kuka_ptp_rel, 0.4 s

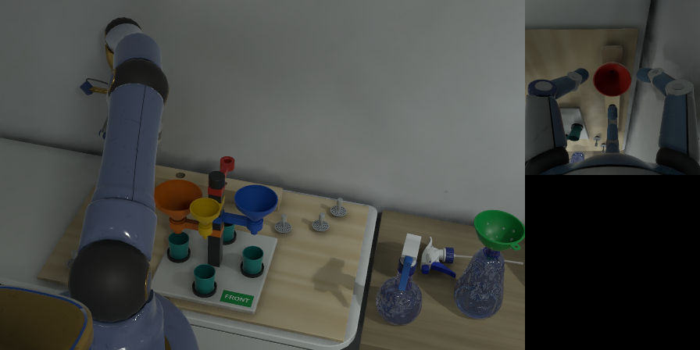R joints -10 66 24 47 -24 70 59, 660 209 117, 1 0 -100, 87 -50 1, 78, tips 0 -47 146, 41 24 147, -41 24 146. Torso joints 589. Base. Camera -650 -339 1140, 77 15 -62, 23 -97 5

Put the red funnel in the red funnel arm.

PTP_REL {A1 0.03, A2 1.58, A3 -0.60, A4 1.07, A5 -0.16, A6 -2.65, A7 0.21}
GRIP(78.3)
